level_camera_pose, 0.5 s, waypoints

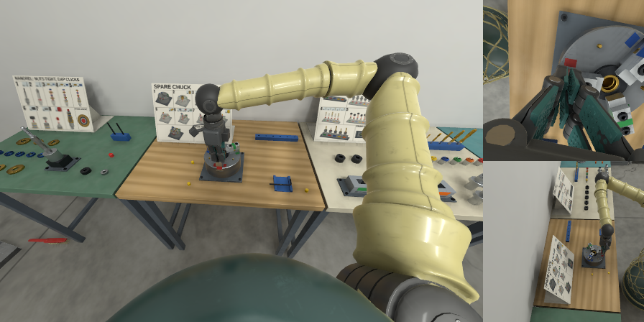R -91 437 460, 0 100 1, 19 0 98, 3. Base. Head -15 45. Camera 1426, 0 71 71, 100 0 0
R477609365500600501519500598003 B500500500 E500500

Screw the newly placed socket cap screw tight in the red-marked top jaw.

R477609365500600501512500599015 E501500
